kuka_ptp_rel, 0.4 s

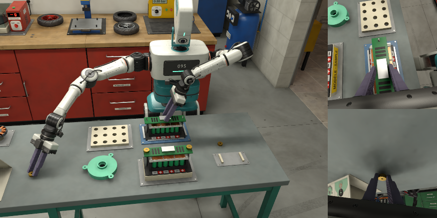R joints 92 62 -121 38 -82 35 26, 584 -767 21, 48 -43 -77, 68 74 0, 25. L joints 125 8 -113 108 123 -43 -4, 345 -110 117, 0 -39 -92, -100 -2 1, 40. Torso joints 336. Base. Camera 1621 -345 1094, -80 14 -58, 14 99 4

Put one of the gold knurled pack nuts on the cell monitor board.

R: PTP_REL {A1 14.02, A2 8.78, A3 -0.97, A4 21.26, A5 -20.87, A6 10.39, A7 17.65}
R: GRIP(14.6)
L: PTP_REL {A1 9.39, A2 2.31, A3 -4.48, A4 2.27, A5 3.80, A6 -1.80, A7 13.28}
SET_torso({t1 1.0})
